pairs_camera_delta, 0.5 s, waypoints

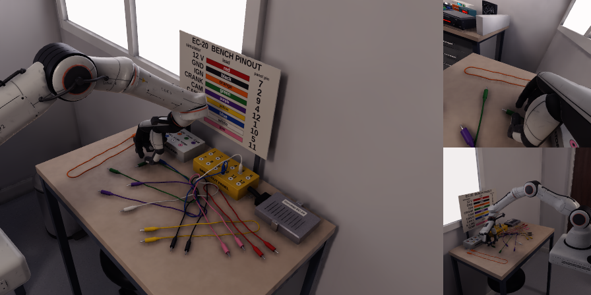R -262 44 1249, -30 89 36, -64 -46 61, 4, tips 24 48 155, 25 85 157, 9 62 105, -14 57 94, -31 56 84. Base. Camera 778, 6 -82 -57

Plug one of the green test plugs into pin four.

position x=-5 y=+19 z=+9 rotation rx=+0.4 ry=-0.1 rz=-0.2 grip=-1 thumb thumb_x=+0 thumb_y=+0 thumb_z=+0 index index_x=+0 index_y=+0 index_z=-1 middle middle_x=+0 middle_y=+1 middle_z=-1 little little_x=+0 little_y=+0 little_z=+0
